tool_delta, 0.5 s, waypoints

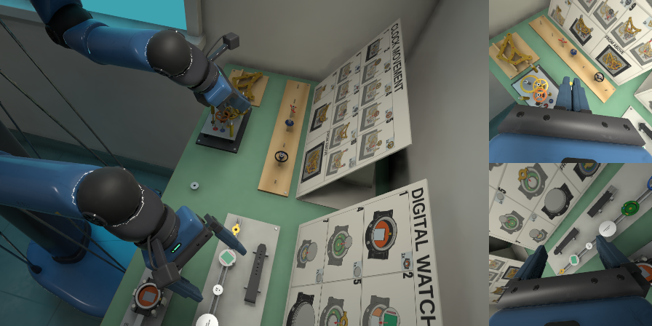R -19 534 164, 61 77 -18, -67 39 -63, 94. L 21 504 536, 61 75 27, 41 0 -91, 7. Base. Camera 1520, 4 81 59, 100 -5 0

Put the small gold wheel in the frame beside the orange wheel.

R500500500 L469452518501500500493 B500500500
